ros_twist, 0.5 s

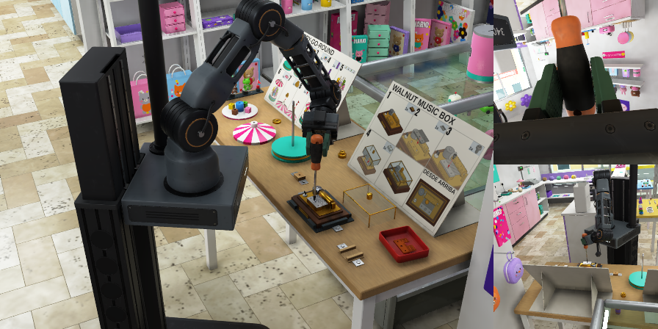R 377 110 213, -9 -89 -45, 100 -10 0, 33. Base. Camera 400 -1330 1027, -13 85 -51, 99 13 -3

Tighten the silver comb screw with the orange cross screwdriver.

twist: {linear: {x: 0.001, y: 0.001, z: -0.005}, angular: {x: 0.00, y: 0.00, z: 0.00}}
gripper: {position: 0.000}
cmd_vel: {linear: {x: 0.000, y: 0.000}, angular: {z: 0.000}}
